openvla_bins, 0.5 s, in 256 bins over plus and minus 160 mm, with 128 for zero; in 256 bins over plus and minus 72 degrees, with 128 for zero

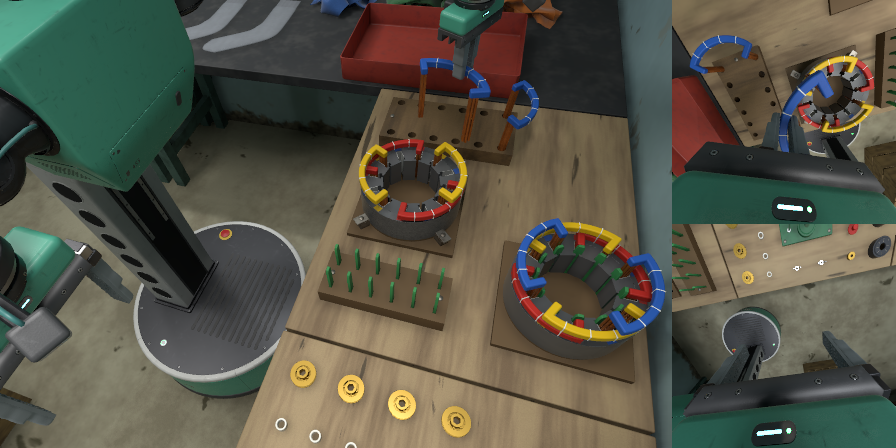R -241 117 399, 9 58 81, -32 79 -53, 110. L 227 -278 756, 10 58 81, -71 61 -35, 13. Base. Camera 729, -9 -58 -81

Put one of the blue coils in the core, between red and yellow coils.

128 128 128 128 128 128 255 106 164 153 127 118 115 0 128 128 128
